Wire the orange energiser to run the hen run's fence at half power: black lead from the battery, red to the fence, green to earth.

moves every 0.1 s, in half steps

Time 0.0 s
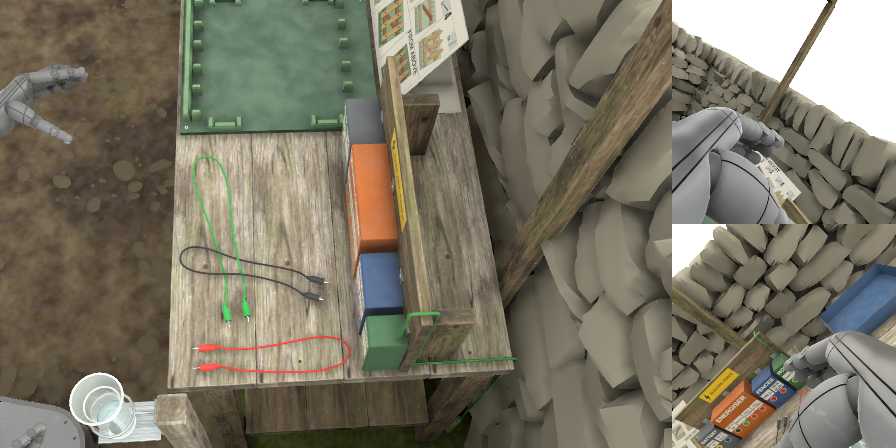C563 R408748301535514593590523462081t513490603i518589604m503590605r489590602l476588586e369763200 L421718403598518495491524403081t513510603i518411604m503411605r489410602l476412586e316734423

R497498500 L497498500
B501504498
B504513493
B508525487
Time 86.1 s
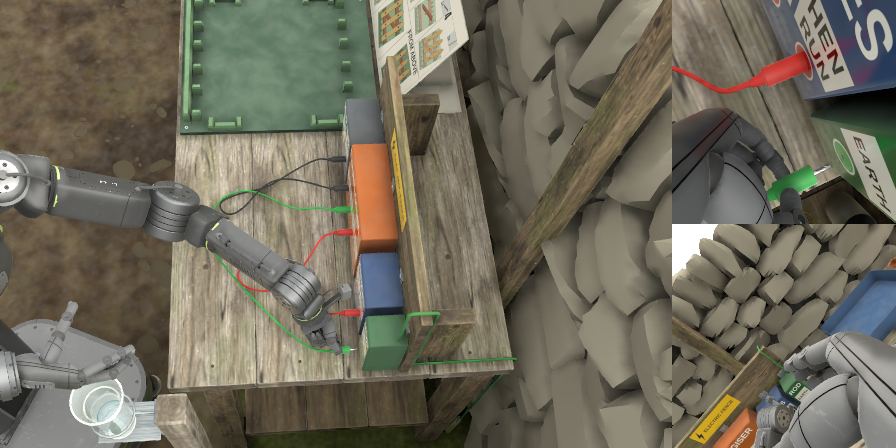C563 R435748330553514584580523445081t513490603i518589604m503590605r489590602l476588586e376762239 L525847355546553429504418442003t515473590i515452592m506462552r491463546l481465542e441810411

L509498503
L508498501
L507496500
L507496503
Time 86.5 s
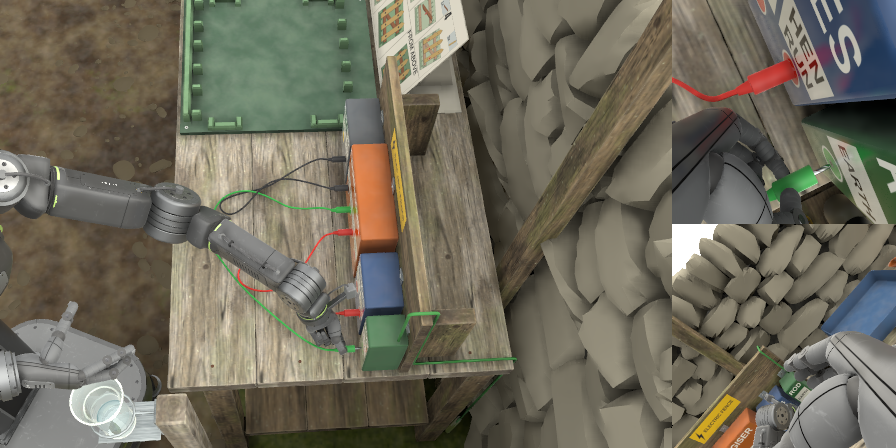C563 R435748330553514584580523445081t513490603i518589604m503590605r489590602l476588586e376762239 L527847355546553429503419442003t515473590i515452592m506462552r491463547l482465543e442809409

L505498504
L502498503
hold
hold
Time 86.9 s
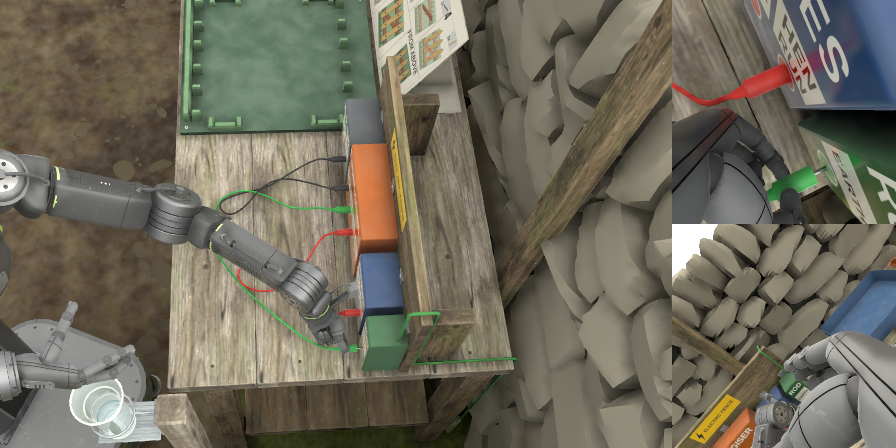C563 R435748330553514584580523445081t513490603i518589604m503590605r489590602l476588586e376762239 L528847355546553429504419442003t515473590i515452592m506462552r491463547l482465543e442808409

L500498500499498498500
L503496498499494496500
L506494498500488490500t502485492i504516489
L509494499502484489500t502482489i504518486
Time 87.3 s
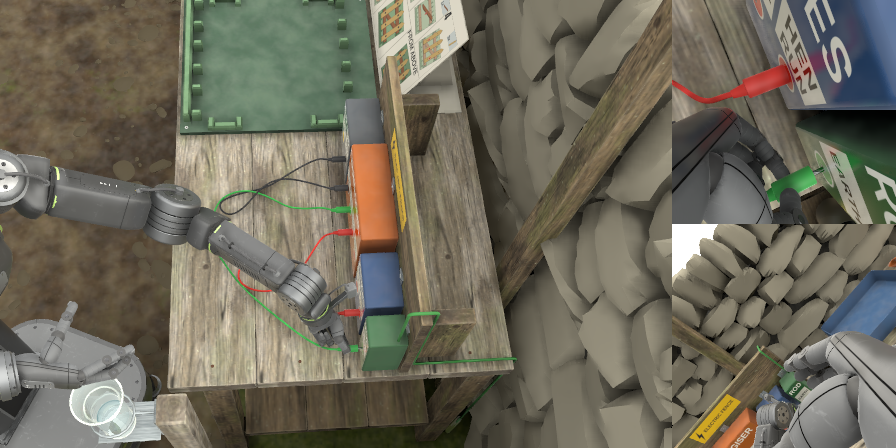C563 R435748330553514584580523445081t513490603i518589604m503590605r489590602l476588586e376762239 L528847355551551431504419442003t515473590i515452592m506462552r491463547l482465543e442809409

L510494498501484487500t503479488i505520484
L512494496500488490500t504476484i506523481
L513494498500492493500t504474482i506525479
L516494501t505473480i507526476
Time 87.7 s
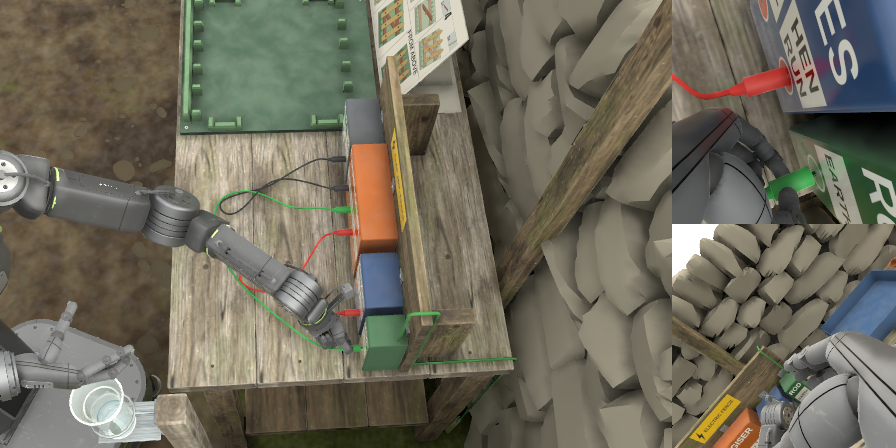C563 R434748330553514584580523445081t513490603i518589604m503590605r489590602l476588586e376762239 L530846355558549435504419442002t514471590i515451593m506462552r491463547l482465543e441810408

L518494502
L520494501
L518496502
L518496502
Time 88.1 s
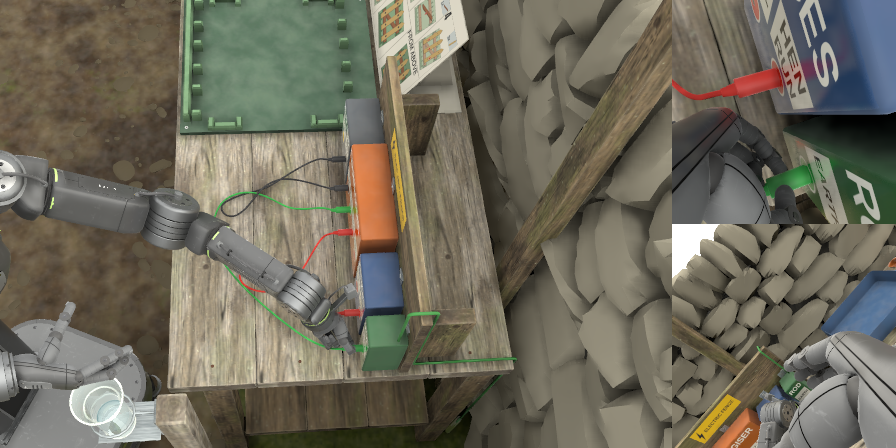C563 R434748330553514584580523445081t513490603i518589604m503590605r489590602l476588586e376762239 L531846355558549435504419442001t513469589i515449593m506462552r491463547l482465543e442809406

hold
L517496503t507476483
hold
hold
L511498502
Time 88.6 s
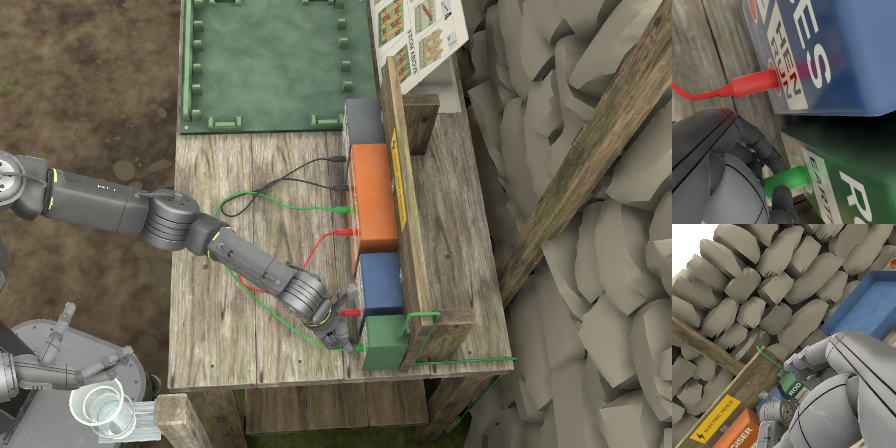C563 R434748330553514584580523445081t513490603i518589604m503590605r489590602l476588586e376762239 L532846355558549435504419442001t511468589i515448593m506462552r491463547l482465543e442808405

L500498503
L488498501
L487498502
hold
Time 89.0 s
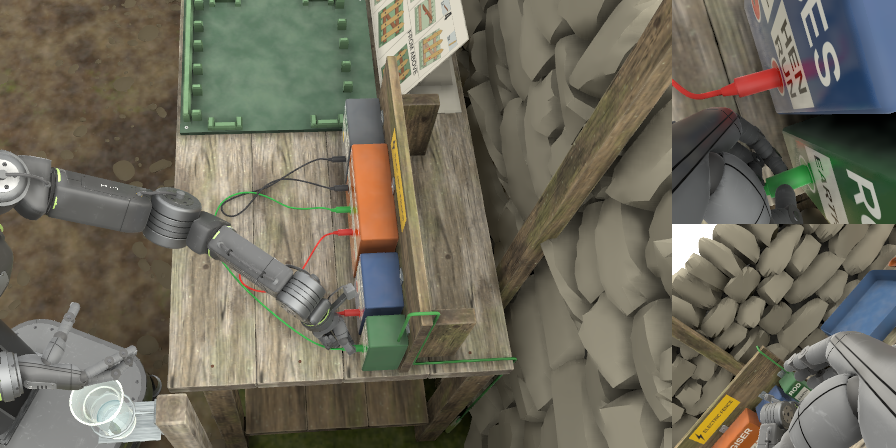C563 R435748330553514584580524445081t513490603i518589604m503590605r489590602l476588586e376762239 L531846355559549435504419442001t513469590i515449593m506462552r491463547l482465543e442809407

Lt505478483i507529478
Lt505477482i507529477
Lt505476481i507529476
hold
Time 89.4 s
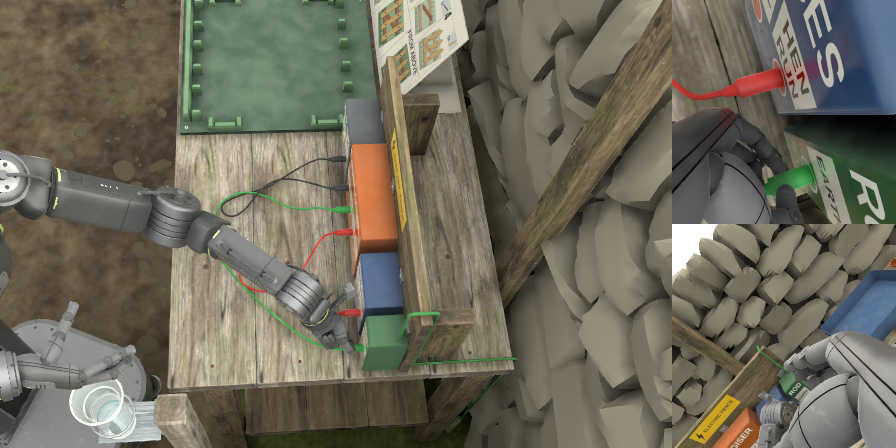C563 R435748330553514584580523445081t513490603i518589604m503590605r489590602l476588586e376762239 L531846355558549435503419442001t513469590i515449593m506462552r491463547l482465543e441810408

Lt506476481
hold
hold
hold
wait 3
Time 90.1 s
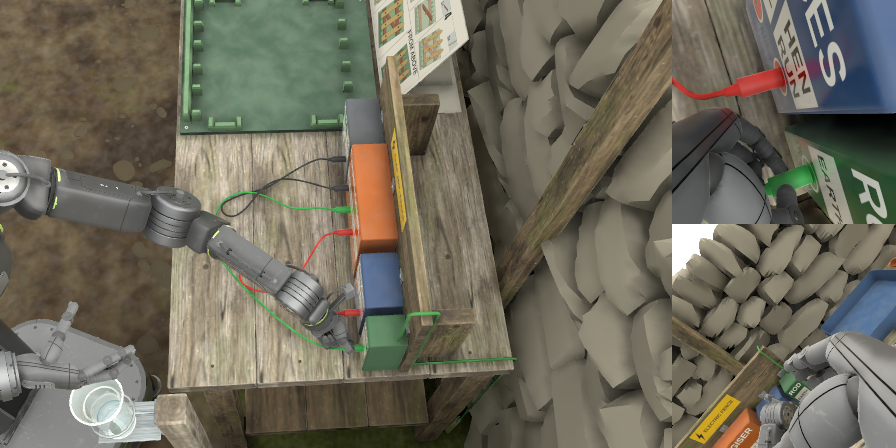C563 R435748330553514584580523445081t513490603i518589604m503590605r489590602l476588586e376762239 L531846355558549435503419442001t513469590i515449593m506462552r491463547l482465543e441810408

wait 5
L496496501
hold
hold
Lt505477482i507529476m500500501
Lt503485490i504520486m500501503r500500501l501501502
Lt502501498i501504496m500501505r500502505l501501503
Lt501510501i499493498m500502507l501502506
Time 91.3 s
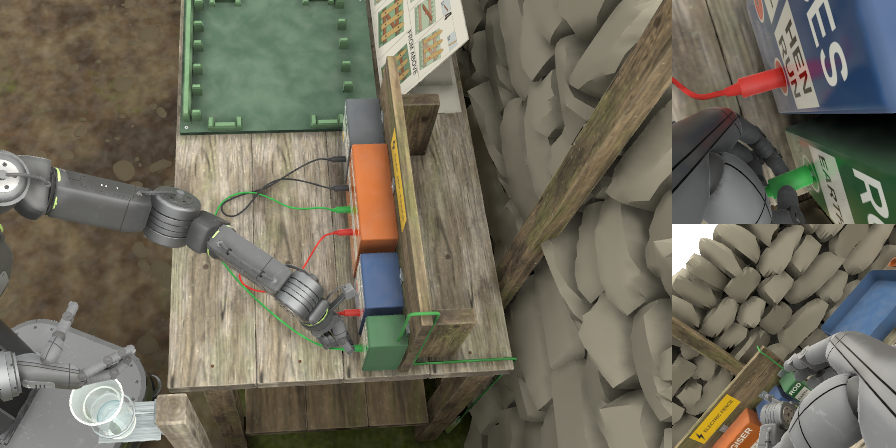C563 R435748330553514584580523445081t513490603i518589604m503590605r489590602l476588586e376762239 L531846355558549435504419442002t514471590i515449592m506463556r491465550l482466545e441810408

Lt501511502i499491499m499501507r500502506
Lt500510502i499491500
Lt500503500i500497500
Lr500500502l500500501
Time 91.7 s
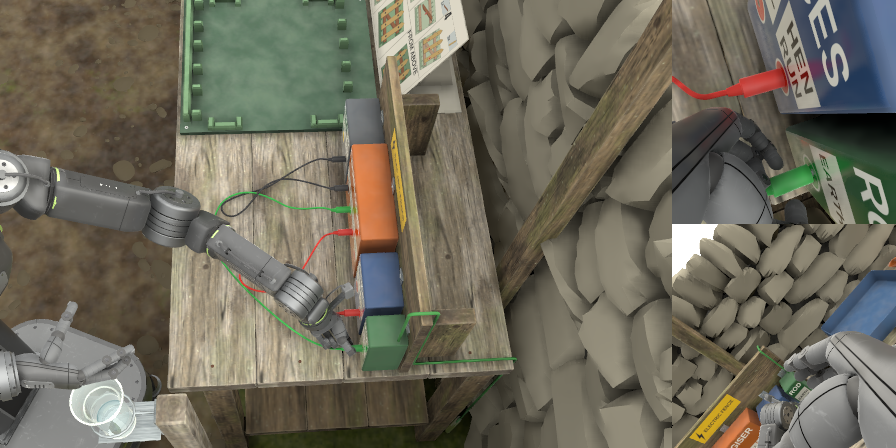C563 R435748330553514584580523445081t513490603i518589604m503590605r489590602l476588586e376762239 L531846355558549435503419442016t514480591i514440591m505464562r491466554l482467549e441810408

L490490507499502498500
L463458524496506491500i500501500
L432428535491510480500e468522608
L409414530483514465500e451528629
